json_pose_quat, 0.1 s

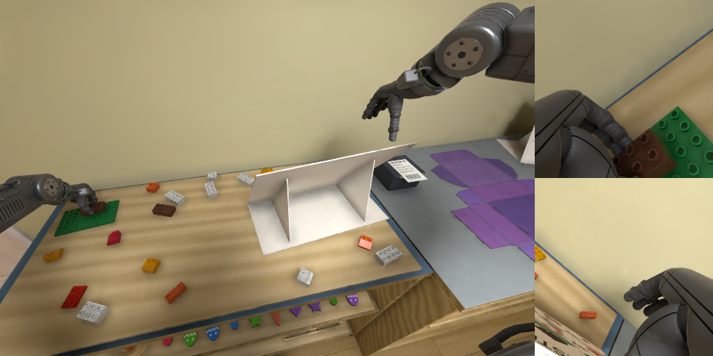R 501 -351 335, 0 0 -100, 100 0 0, 81, tips 13 -10 103, 18 89 104, 3 90 105, -11 90 102, -24 88 86. L 679 445 41, 0 -1 -100, -99 -14 0, 25, tips 12 -16 105, 16 -54 105, 4 -54 105, -9 -36 47, -18 -35 43. Base. Head -12 43. Camera 132 -19 568, 72 -15 -68, -20 -98 0
{"right": {"position": [0.501, -0.351, 0.335], "rotation": [0.001, 0.707, 0.707, 0.002], "gripper": 0.081, "thumb": [0.013, -0.010, 0.103], "index": [0.018, 0.089, 0.104], "middle": [0.003, 0.090, 0.105], "ring": [-0.011, 0.090, 0.102], "little": [-0.024, 0.088, 0.086]}, "left": {"position": [0.679, 0.445, 0.041], "rotation": [0.004, 0.756, -0.655, 0.004], "gripper": 0.025, "thumb": [0.012, -0.016, 0.105], "index": [0.016, -0.054, 0.105], "middle": [0.004, -0.054, 0.105], "ring": [-0.009, -0.036, 0.047], "little": [-0.018, -0.035, 0.043]}, "base": [0.000, 0.000, 0.000], "head": [-0.204, 0.743]}

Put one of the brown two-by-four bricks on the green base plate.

{"right": {"position": [0.503, -0.350, 0.335], "rotation": [0.001, 0.707, 0.707, 0.001]}, "left": {"position": [0.679, 0.446, 0.028], "rotation": [0.004, 0.756, -0.655, 0.003], "gripper": 0.011, "thumb": [0.018, -0.056, 0.088], "index": [0.017, -0.034, 0.096], "middle": [0.004, -0.036, 0.096], "little": [-0.018, -0.034, 0.043]}}
